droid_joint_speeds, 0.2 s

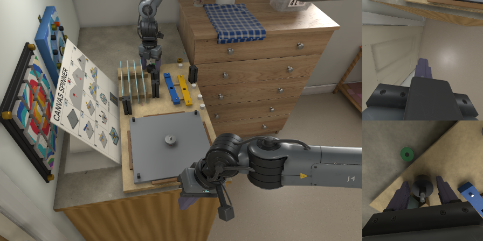R joints 18 55 -66 63 -37 -12 23, 294 -496 834, 0 0 -100, -86 51 0, 61. L joints -31 32 -19 116 -4 -57 -50, 291 250 965, 37 0 -93, -93 0 -37, 0. Torso joints 786. Base. Camera 373 506 1572, -16 -65 -74, -98 19 4

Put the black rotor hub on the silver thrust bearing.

[-0.01, 0.00, 0.00, 0.01, 0.00, 0.00, 0.00, 0.78, 0.00, 0.00, 0.00, 0.00, 0.00, 0.00, 0.00, 1.00, 0.000, 0.000, 0.000, 0.00]
